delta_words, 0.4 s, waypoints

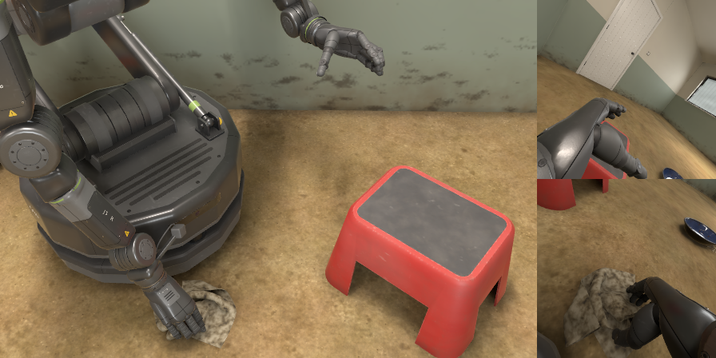R -218 1073 654, -5 97 24, 71 21 -67, 67, tips 15 12 124, 21 102 125, 4 85 125, -12 85 122, -28 80 109. L 149 643 963, -3 18 -98, -98 20 7, 96, tips 15 12 123, 21 -106 124, 4 -106 125, -13 -107 122, -28 -104 102. Camera 1103, -2 71 71, 100 3 0

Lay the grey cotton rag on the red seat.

R left 2 down 2 away 1 tipaway 0 close 8t500505500i500502500m500492500r500492500l500491500 L right 0 tipaway 0
